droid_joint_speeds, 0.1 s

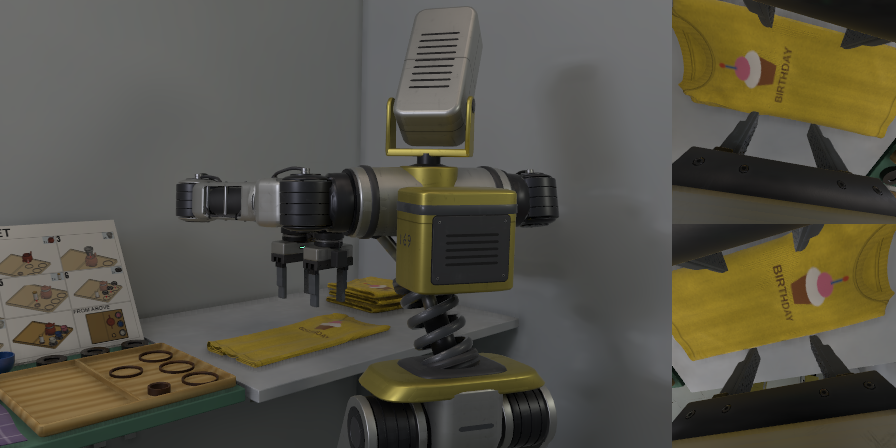R joints 77 0 -82 91 76 -98 62, 364 85 105, 0 0 -100, 45 -89 0, 70. L joints 87 35 -92 95 87 -86 -93, 464 135 105, 0 0 -100, -45 89 0, 69. Torso joints 373. Base. Camera -1045 513 432, 95 -30 -11, -30 -95 1

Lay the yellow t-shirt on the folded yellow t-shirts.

[0.00, -0.06, -0.02, -0.05, -0.01, 0.02, -0.10, 0.36, 0.02, 0.05, -0.02, 0.06, -0.03, -0.06, 0.07, 0.38, 0.002, 0.000, 0.000, -0.03]
